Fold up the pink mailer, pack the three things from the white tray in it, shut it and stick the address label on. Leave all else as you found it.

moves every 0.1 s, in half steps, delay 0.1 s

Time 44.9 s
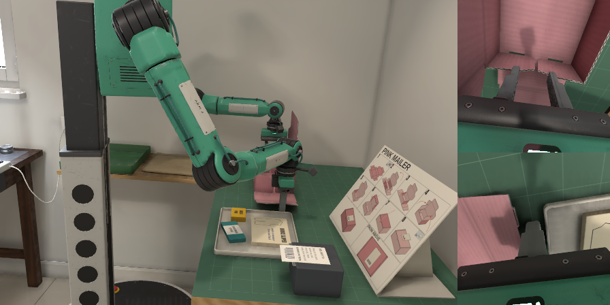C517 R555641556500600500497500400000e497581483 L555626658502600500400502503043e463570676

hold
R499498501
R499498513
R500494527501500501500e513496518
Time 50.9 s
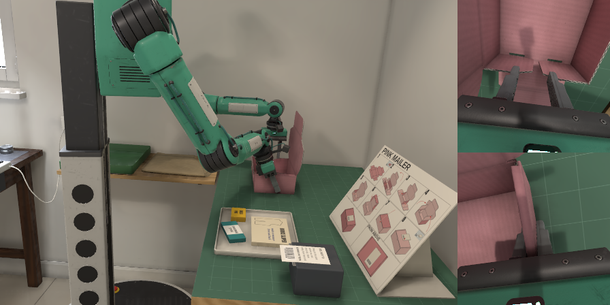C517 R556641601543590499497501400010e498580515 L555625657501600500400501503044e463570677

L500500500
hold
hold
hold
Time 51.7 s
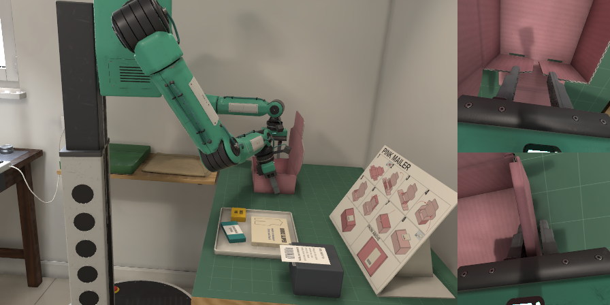C517 R555641601535594499498500400019e499579516 L555625658501600500400501503044e463570677

R501490496500502508500
R500496497 L497498497
R498502496
hold
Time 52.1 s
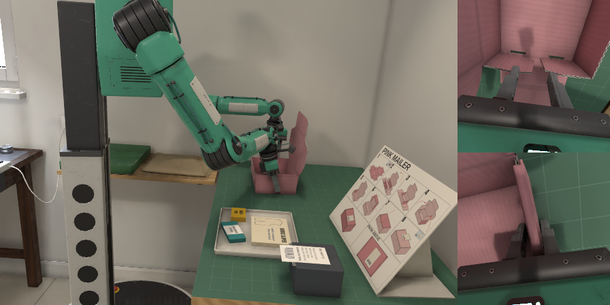C517 R556640600530595499497500400022e499579516 L555625658501600500400501503044e463570677

hold
R499500499500500500478
hold
hold
hold
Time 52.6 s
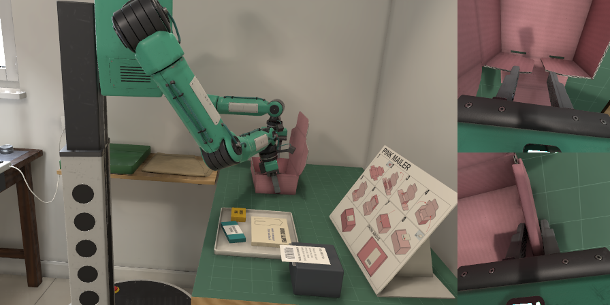C517 R556640600531595499497500400019e499579516 L555625658501600500400501503044e463570677

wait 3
R500498497
hold
hold
R500498497499502499504
R500498497498502490500
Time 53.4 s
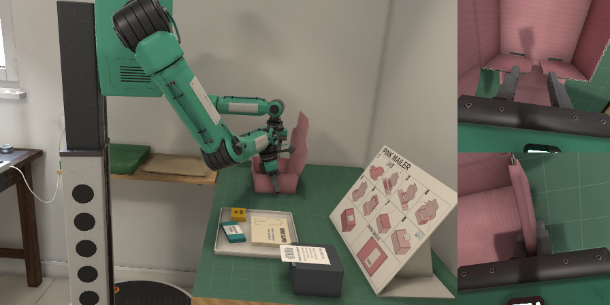C517 R556640600531595500498501400009e499579516 L555625658501600500400501503044e463570677

R500502497499502480508
R500508497499504480500
R497516497498502485500
R497524497498502487500
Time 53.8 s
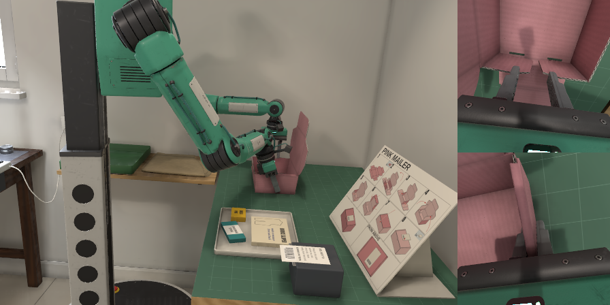C517 R556640600539592500498501400009e498580515 L555625658501600500400501503044e463570677

R497530497498502487500
R494532497
hold
R494530497
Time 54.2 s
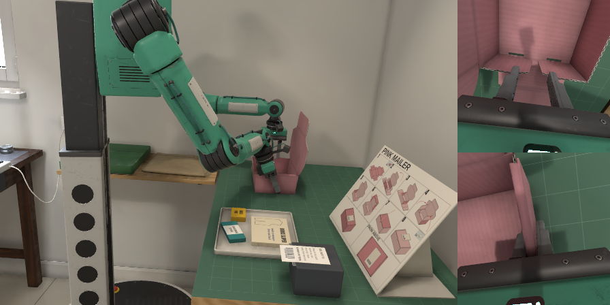C517 R556641600542591500497501400010e498580515 L555625657501600500400501503044e463570677

hold
hold
hold
hold
